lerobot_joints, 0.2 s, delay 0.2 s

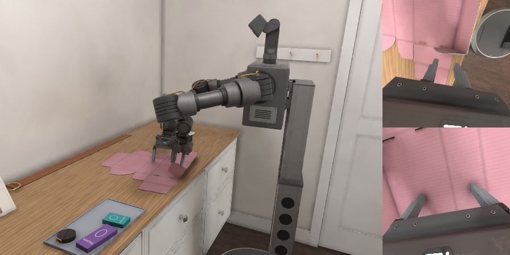R joints 75 2 -114 59 -44 9 61, 566 7 17, 0 34 -94, 100 0 0, 109. L joints 78 36 -103 124 -68 -30 78, 426 189 110, 20 -14 -97, -98 6 -21, 38. Torso joints 874. Base. Camera -19 1547 708, 26 -92 -28, -96 -28 4
{"right_j1.pos": 74.7, "right_j2.pos": 2.3, "right_j3.pos": -113.8, "right_j4.pos": 59.4, "right_j5.pos": -44.0, "right_j6.pos": 8.7, "right_j7.pos": 61.1, "right_grip.pos": 99, "left_j1.pos": 78.2, "left_j2.pos": 36.4, "left_j3.pos": -103.0, "left_j4.pos": 124.0, "left_j5.pos": -68.4, "left_j6.pos": -29.8, "left_j7.pos": 78.3, "left_grip.pos": 35, "t1.pos": 873.9, "forward.pos": 0.0, "left.pos": 0.0, "turn_left.pos": 0.0}

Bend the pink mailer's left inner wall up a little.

{"right_j1.pos": 73.5, "right_j2.pos": 1.4, "right_j3.pos": -114.5, "right_j4.pos": 57.4, "right_j5.pos": -43.3, "right_j6.pos": 9.1, "right_j7.pos": 60.4, "right_grip.pos": 100, "left_j1.pos": 79.1, "left_j2.pos": 39.5, "left_j3.pos": -103.1, "left_j4.pos": 107.1, "left_j5.pos": -66.8, "left_j6.pos": -19.2, "left_j7.pos": 50.9, "left_grip.pos": 27, "t1.pos": 873.0, "forward.pos": 0.0, "left.pos": 0.0, "turn_left.pos": 0.0}
